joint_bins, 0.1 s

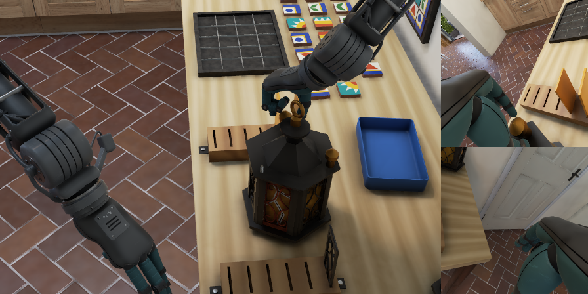R joints -45 14 0 119 13 -36 -4, 265 -260 1005, 1 0 -100, 99 17 1, 96, tips 15 -12 123, 21 106 124, 4 106 125, -13 107 122. L joints 59 43 -125 110 85 -51 -104, 149 173 999, 1 -1 -100, 97 23 1, 22, tips 15 -21 124, 15 -73 125, 6 -43 74, -10 -40 66. Torso joints 700. Base. Camera 733 -498 1752, -55 47 -69, 65 76 0

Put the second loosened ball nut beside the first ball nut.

128 128 128 128 128 128 128 255 128 128 128 128 128 128 128 128 128 128 128 128 128 128 128 128 128 128 127 58 128 128 128 128 128 128 128 128 128 128 128 128 128 128 128 128
